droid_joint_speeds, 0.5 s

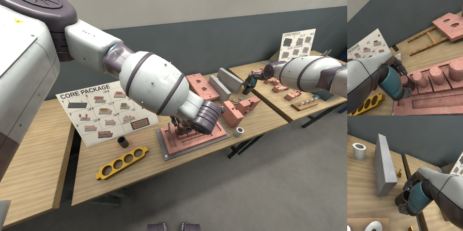R joints 113 48 -116 51 95 -31 19, 941 -578 48, 0 -1 -100, 98 -17 0, 47, tips 22 24 153, 30 92 155, 6 91 155. L joints 127 13 -117 126 63 -97 151, 535 -42 123, 2 -1 -100, -82 -58 -1, 46, tips 22 -25 153, 30 -92 155, 6 -91 154. Torso joints 447. Base. Head 0 51. Camera 209 0 617, 63 0 -78, 0 -100 0

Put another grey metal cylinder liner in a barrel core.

[0.04, -0.01, -0.07, 0.00, 0.04, 0.02, 0.00, 0.70, 0.000, -0.001, 0.000, 0.000, -0.016, 0.000, 0.000, -0.020, 0.000, 0.28, 0.25, 0.08, 0.25, -0.03, 0.18, -0.48, 0.51, 0.000, 0.005, 0.000, 0.001, -0.006, 0.000, 0.000, -0.006, 0.000, -0.002, 0.000, 0.000, 0.000, 0.00, 0.00]
